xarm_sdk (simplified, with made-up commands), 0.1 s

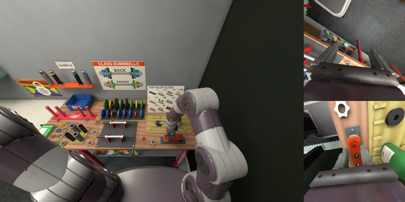R 377 -124 847, 0 -1 -100, 100 0 0, 38. L 166 402 903, 0 0 -100, -42 91 0, 94. Base. Camera 23 1 1540, 71 0 -70, 0 -100 0
right.set_servo_cartesian([377.2, -124.1, 846.8, 179.9, 0.6, 90.3])
right.set_gripper_position(340)
left.set_servo_cartesian([165.6, 402.2, 902.6, -179.8, -0.2, -155.1])
left.set_gripper_position(850)
base.move(0.0, 0.0, 0.0)

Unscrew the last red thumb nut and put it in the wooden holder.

right.set_servo_cartesian([378.1, -115.3, 829.7, 180.0, 0.1, 88.7])
left.set_servo_cartesian([165.8, 401.9, 902.6, -179.8, -0.2, -155.1])
base.move(-0.2, 0.0, 0.0)
